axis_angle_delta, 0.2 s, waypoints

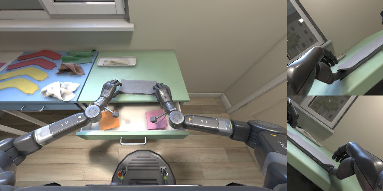R 510 -74 793, 73 22 -64, 62 19 76, 25, tips 15 27 124, 21 67 125, 4 67 125, -13 67 122, -27 69 109. L 536 156 793, 72 -25 -64, -61 21 -76, 25, tips 15 -27 124, 21 -67 125, 4 -67 125, -13 -67 122, -27 -69 109. Base. Head 0 48. Camera 128 0 1290, 58 0 -82, 0 -100 0

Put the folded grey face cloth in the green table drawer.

right position: -0.6 -1.2 0.2; rotation: 0.73 -0.24 0.64 0.1; gripper: 2.7; thumb: 0.0 -0.2 0.0; index: 0.0 0.1 0.0; middle: 0.0 0.1 0.0; ring: 0.0 0.2 0.0; little: 0.0 0.2 0.0
left position: -0.4 1.2 0.1; rotation: 0.76 -0.65 -0.02 0.5; gripper: 2.7; thumb: 0.0 0.1 0.0; index: 0.0 -0.1 0.0; middle: 0.0 -0.1 0.0; ring: 0.0 -0.1 0.0; little: 0.0 -0.1 0.0
head: -0.1 0.0
